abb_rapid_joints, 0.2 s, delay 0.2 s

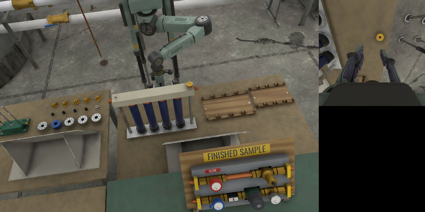R joints -68 98 90 132 -94 -85 24, 591 12 806, 3 1 -100, -100 -4 -3, 46. Torso joints 613. Base. Camera 1644 56 2007, -61 -5 -79, 10 99 -13
MoveAbsJ [-67.6,97.5,89.9,131.7,-93.9,-85.0,23.8], vmax, fine, tool0;
g_MoveTo 45.6;
Set_torso [613.0];
Set_base [0.0,0.0,0.0];

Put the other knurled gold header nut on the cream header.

MoveAbsJ [-65.5,93.9,98.6,135.2,-86.4,-81.0,6.5], vmax, fine, tool0;
Set_base [0.1,0.2,0.0];
